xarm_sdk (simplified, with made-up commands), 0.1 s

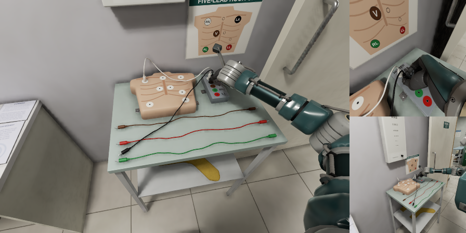R 709 -298 62, 56 34 -76, 47 -88 -5, 1, tips 17 35 124, 17 57 126, 6 45 63, -10 43 56, -22 41 51. Base. Head -10 50. Camera 128 -17 529, 63 -11 -77, -17 -99 0
arm.set_servo_cartesian([709.0, -297.9, 61.8, -176.6, -40.8, 26.1])
arm.set_gripper_position(7)
arm.move_thumb(16.5, 35.2, 124.1)
arm.move_index(16.7, 57.1, 126.1)
arm.move_middle(6.4, 45.1, 63.0)
arm.move_ring(-10.0, 43.2, 56.3)
arm.move_little(-22.0, 41.4, 51.5)
base.move(0.0, 0.0, 0.0)
head.move(-9.9, 50.0)

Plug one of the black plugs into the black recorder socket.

arm.set_servo_cartesian([709.4, -296.7, 54.7, -176.3, -40.5, 26.0])
arm.set_gripper_position(0)
arm.move_thumb(17.7, 51.3, 118.3)
arm.move_index(18.3, 42.1, 120.5)
arm.move_middle(6.4, 45.0, 62.5)
arm.move_ring(-10.1, 43.3, 56.3)
arm.move_little(-21.8, 41.9, 51.0)
